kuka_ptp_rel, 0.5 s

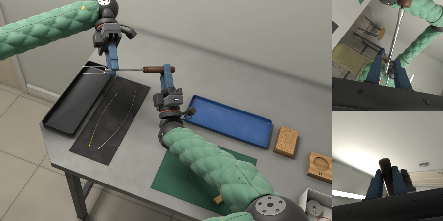R joints -53 116 23 109 110 66 90, 835 -466 252, 82 29 49, 37 37 -85, 18. L joints 89 -9 -80 43 -27 108 12, 768 -321 285, -88 -35 -33, -22 -31 92, 24. Torso joints 569. Camera 55 -527 1018, 63 3 -78, 16 -98 9

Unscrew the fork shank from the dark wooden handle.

R: PTP_REL {A1 0.50, A2 0.06, A3 -0.19, A4 0.04, A5 0.22, A6 -0.28, A7 0.05}
R: GRIP(0.1)
L: PTP_REL {A1 18.67, A2 -1.81, A3 -17.04, A4 13.74, A5 -30.27, A6 -7.08, A7 -6.54}
SET_torso({t1 -4.2})
